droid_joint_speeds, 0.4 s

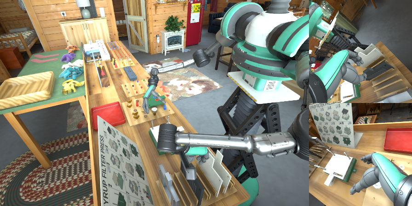R joints 24 31 -26 73 81 -66 2, 474 -143 114, -41 61 -68, 91 33 -25, 96, tips 15 -12 123, 21 106 124, 4 106 125, -13 107 122, -28 104 102. L joints 56 56 -66 80 102 -108 -143, 379 313 189, 0 -15 -99, 96 27 -4, 34, tips 15 -22 124, 23 -71 125, 6 -71 125, -10 -40 66, -21 -39 59. Torso joints 437. Base. Camera 528 661 719, -5 -81 -58, -99 10 -5

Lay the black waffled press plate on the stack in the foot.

[0.00, 0.00, 0.00, 0.00, 0.00, 0.00, 0.00, 0.00, 0.000, 0.000, 0.000, 0.000, 0.000, 0.000, 0.000, 0.000, 0.000, 0.000, 0.000, 0.000, 0.000, 0.000, 0.000, -0.01, -0.02, -0.01, -0.03, -0.02, 0.01, -0.02, 0.67, 0.000, -0.006, 0.000, 0.000, 0.006, 0.000, 0.000, 0.006, 0.000, 0.000, 0.000, 0.000, 0.000, 0.000, 0.000, 0.000, 0.000, 0.000, 0.000]
